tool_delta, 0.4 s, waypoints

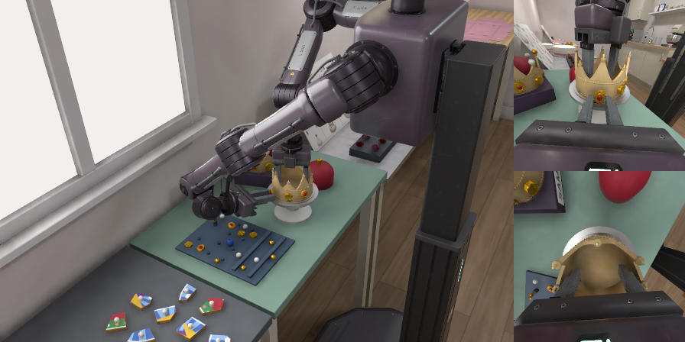R 66 846 1255, 0 100 0, 98 0 -21, 70. L -9 863 1211, 84 20 51, 52 0 -86, 21. Base. Camera 966, -3 54 84, 100 5 0

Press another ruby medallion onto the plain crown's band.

R500500500 L501501501500500500498 B500500500
